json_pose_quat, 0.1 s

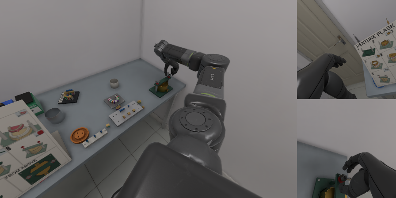R 269 -772 879, 0 -3 -100, -61 -79 2, 35, tips 14 22 124, 24 72 126, 7 72 126, -10 40 65, -22 39 59. L 396 361 1065, 34 0 -94, -94 0 -34, 96, tips 15 12 123, 21 -106 124, 4 -106 125, -13 -107 122, -28 -104 102. Base. Head -60 43. Camera 82 -73 1318, 30 -63 -72, -86 -50 9
{"right": {"position": [0.269, -0.772, 0.879], "rotation": [0.012, 0.947, -0.322, 0.003], "gripper": 0.035, "thumb": [0.014, 0.022, 0.124], "index": [0.024, 0.072, 0.126], "middle": [0.007, 0.072, 0.126], "ring": [-0.010, 0.040, 0.065], "little": [-0.022, 0.039, 0.059]}, "left": {"position": [0.396, 0.361, 1.065], "rotation": [0.124, -0.697, 0.695, -0.123], "gripper": 0.096, "thumb": [0.015, 0.012, 0.123], "index": [0.021, -0.106, 0.124], "middle": [0.004, -0.106, 0.125], "ring": [-0.013, -0.107, 0.122], "little": [-0.028, -0.104, 0.102]}, "base": [0.000, 0.000, 0.000], "head": [-1.043, 0.749]}

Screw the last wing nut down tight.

{"right": {"position": [0.263, -0.778, 0.881], "rotation": [0.005, 0.947, -0.322, 0.000], "gripper": 0.046, "thumb": [0.015, 0.016, 0.124], "index": [0.024, 0.077, 0.126], "middle": [0.007, 0.078, 0.126], "little": [-0.021, 0.040, 0.058]}, "left": {"position": [0.396, 0.361, 1.066], "rotation": [0.123, -0.697, 0.695, -0.123]}}
